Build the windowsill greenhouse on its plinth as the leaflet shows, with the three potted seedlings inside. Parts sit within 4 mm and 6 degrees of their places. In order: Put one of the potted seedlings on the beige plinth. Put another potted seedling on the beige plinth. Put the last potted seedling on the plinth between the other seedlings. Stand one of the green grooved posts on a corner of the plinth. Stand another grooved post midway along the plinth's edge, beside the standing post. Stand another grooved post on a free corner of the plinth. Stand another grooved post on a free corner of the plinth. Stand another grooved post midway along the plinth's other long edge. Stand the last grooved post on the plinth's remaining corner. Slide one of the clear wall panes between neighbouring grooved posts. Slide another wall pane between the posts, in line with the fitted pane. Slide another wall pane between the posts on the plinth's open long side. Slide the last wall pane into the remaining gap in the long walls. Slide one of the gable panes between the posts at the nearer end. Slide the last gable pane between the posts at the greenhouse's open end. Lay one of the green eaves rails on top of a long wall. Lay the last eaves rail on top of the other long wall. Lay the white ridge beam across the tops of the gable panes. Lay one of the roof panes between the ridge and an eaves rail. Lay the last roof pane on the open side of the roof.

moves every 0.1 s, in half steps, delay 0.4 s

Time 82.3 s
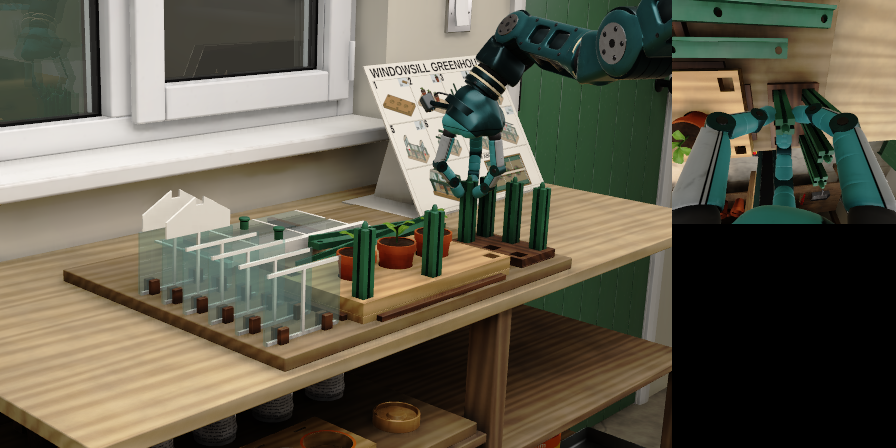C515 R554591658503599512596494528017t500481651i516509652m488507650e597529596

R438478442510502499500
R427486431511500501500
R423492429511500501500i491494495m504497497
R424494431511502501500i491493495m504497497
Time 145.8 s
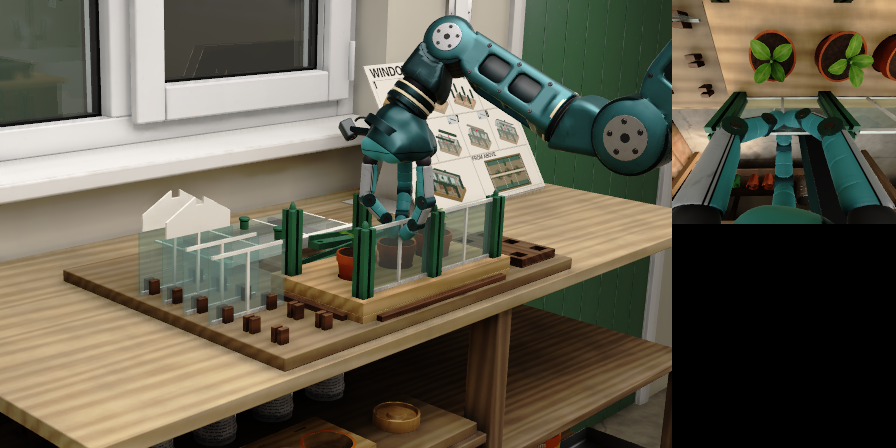C515 R523590589503600499596497528002t500492651i507504652m490506653e589552559

Rt500489501i510506500m491505500
Rm493504500
Rm497501500
hold
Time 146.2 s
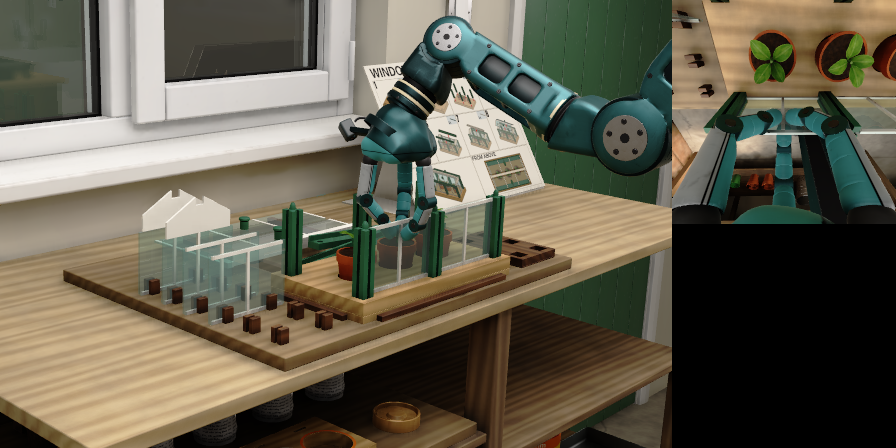C515 R523590589504600499596497528012t500486651i511507652m487508652e589552559

hold
R500492500
R500480500
R500470500
R500464500
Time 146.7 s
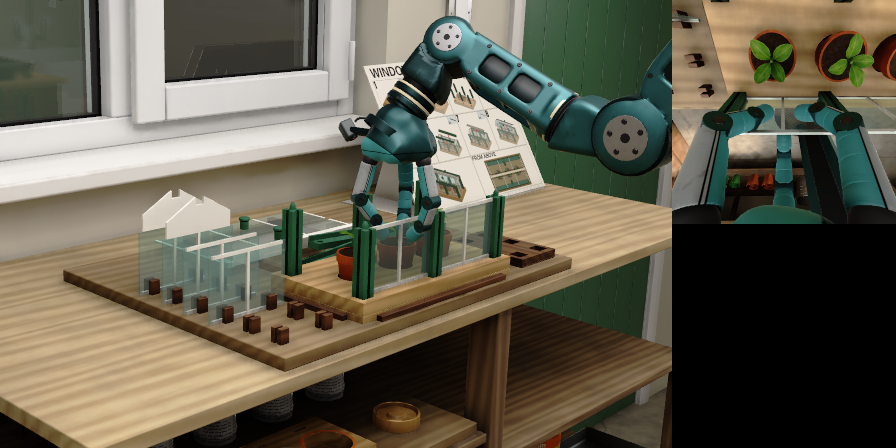C515 R523590589504600499596497528028t500478652i520511652m480511652e589552559

R493454498498500501500
R486442496497502503500
R484452493497502503500
R486480493497500503500
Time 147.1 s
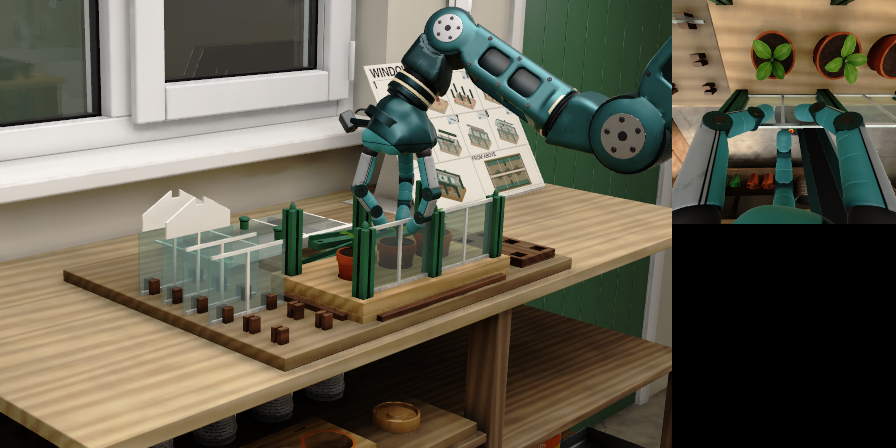C515 R523586589503600499596497528029t500478652i520511652m480511652e588551560

R492498494
hold
hold
hold
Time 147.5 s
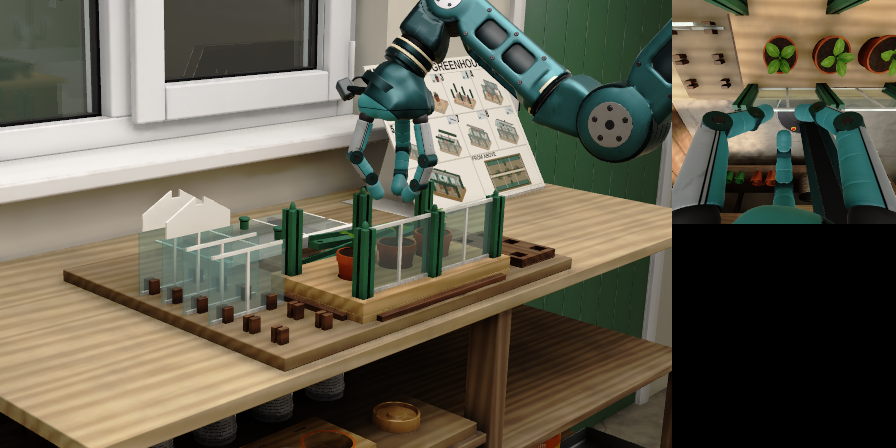C515 R520576589502600497596499527029t500478652i520511652m480511652e584548562

B504500501
B517500503
B533500506
B544500509
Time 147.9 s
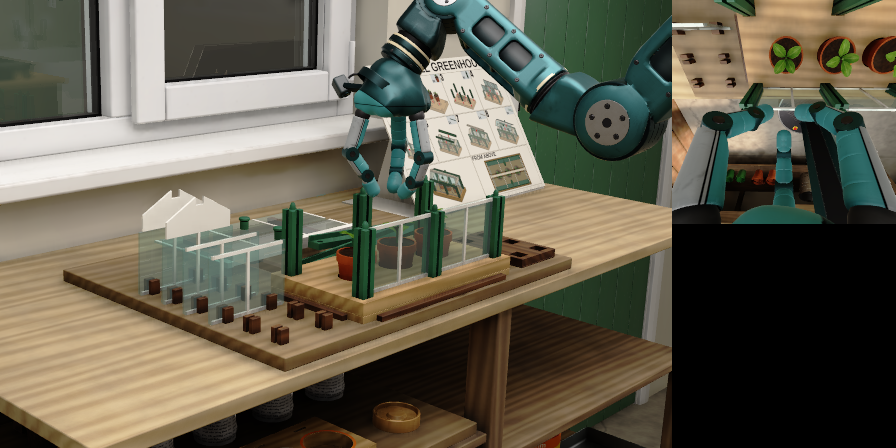C515 R519576588501600496596500528029t500478652i520511652m480511652e584548562

B547501510
B542501509
B529500505
B512500501
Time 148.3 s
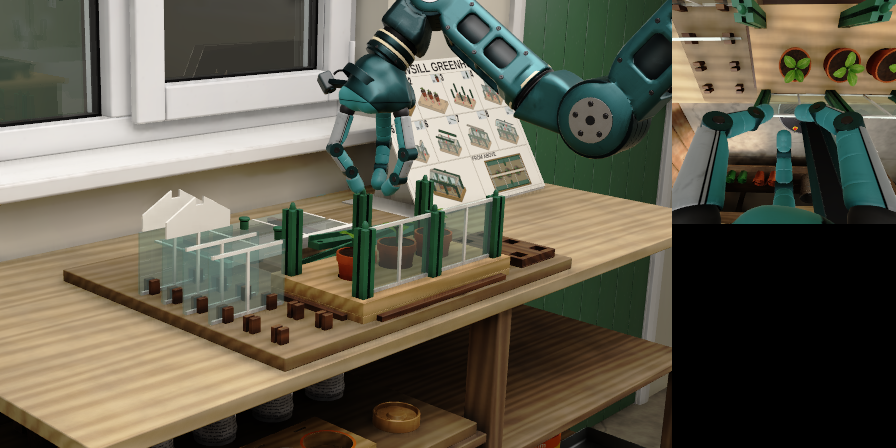C515 R508575587500600496596501529029t500478652i520511652m480511652e572548562

hold
hold
hold
hold
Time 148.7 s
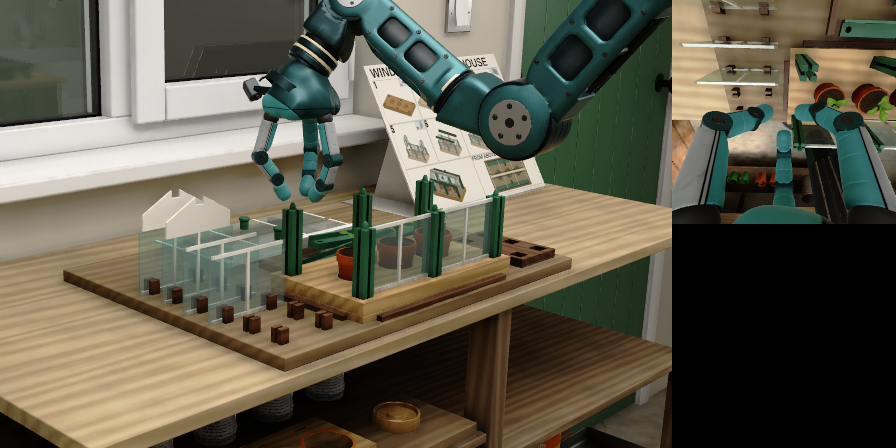C515 R490577585502600497595499531029t500477652i520511652m480511652e558548561

R487506500
hold
hold
hold
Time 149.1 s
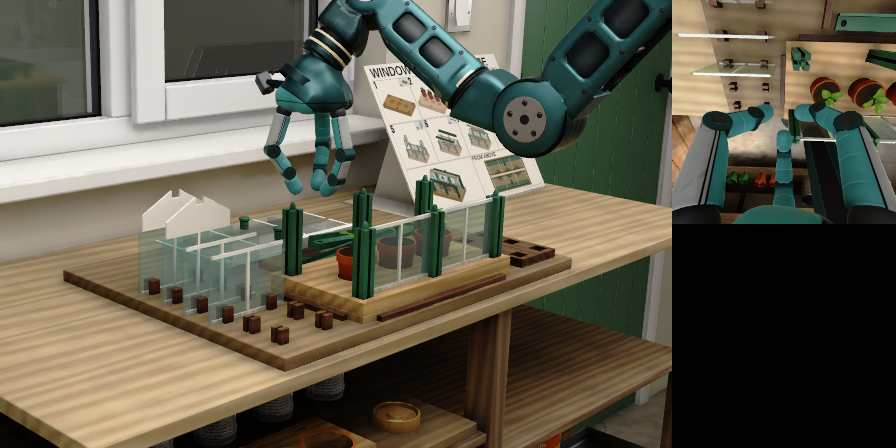C515 R494575585501600497595500531029t500477652i520511652m480511652e558548561

hold
R477510491498500504500
R451522479494502508500
R433534470490502513500
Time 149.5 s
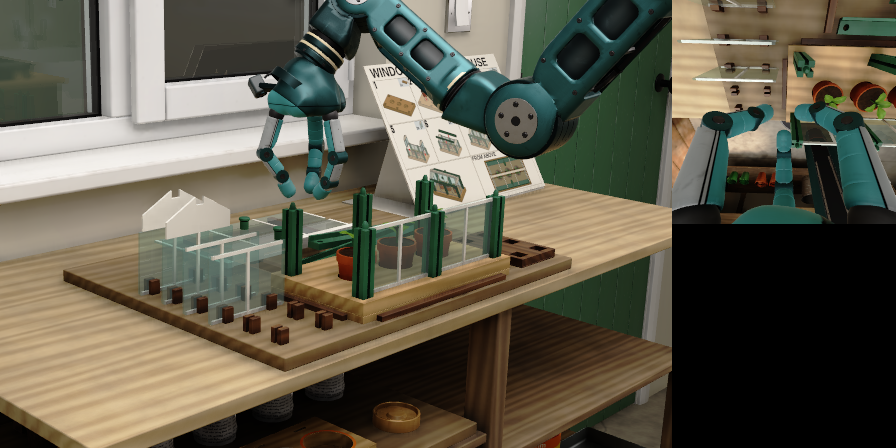C515 R493576585501600496595500530029t500477652i520511652m480511652e558548561

R431542467490502516500
R450544474490502513500
R472540485493502511500
R489526493
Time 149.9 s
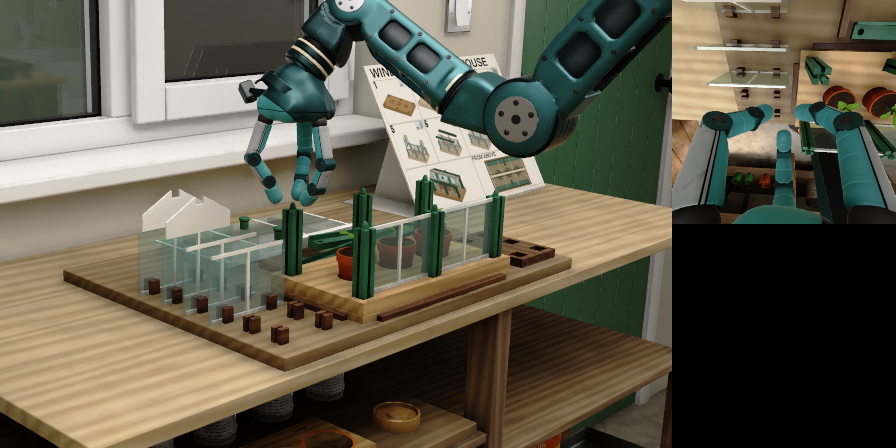C515 R484580581496600492595506529029t500477652i520511652m481511652e557547560

R497510497
hold
hold
R496512498
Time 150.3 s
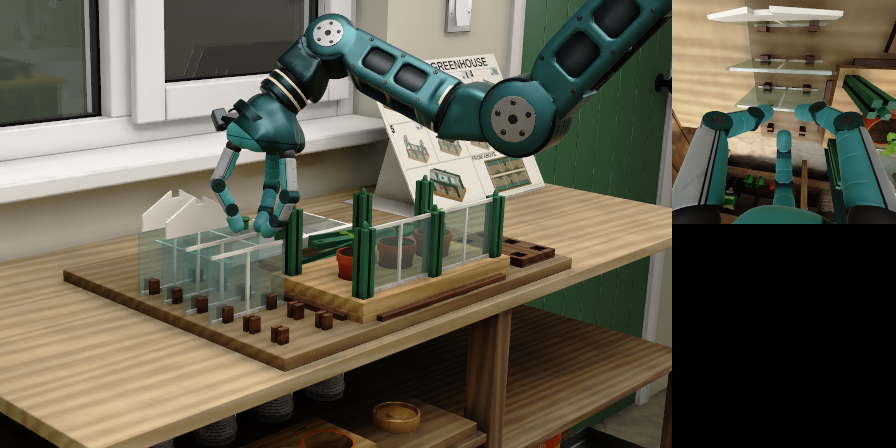C515 R476588577489599487595514528029t500477652i520511652m481511652e556547558

R492526496498500501500
R491532495
R492532496
R495526497
